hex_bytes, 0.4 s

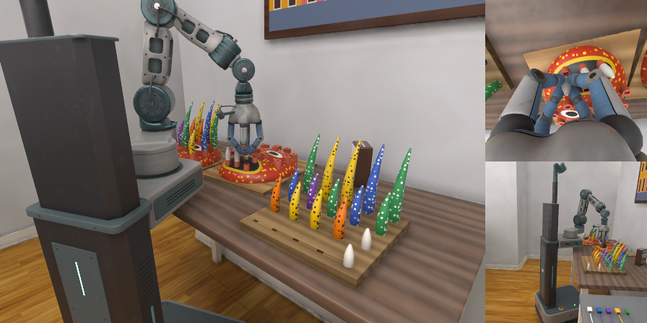R 3 277 958, 1 100 2, 12 -2 99, 12, tips 0 -15 156, 16 0 157, 0 15 157, -15 0 157. Base. Camera 1203, -1 32 95, 100 3 0

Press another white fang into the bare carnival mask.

80B7F88BA7E67DF800FFF800800800800800800800800800800800800800800800
